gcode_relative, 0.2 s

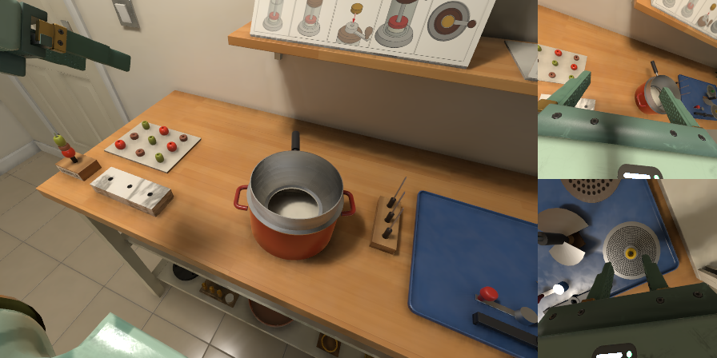R 421 -515 961, 27 -7 -96, -28 -96 0, 46. L 371 403 1245, 77 -22 -60, -11 -97 21, 110. Base. Camera 133 32 1392, 63 28 -73, 40 -92 0

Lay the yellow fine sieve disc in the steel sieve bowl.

T1 G91 G1 X4.8 Y-5.8 Z-32.0 A0.1 B0.1 C-1.0 S32.9
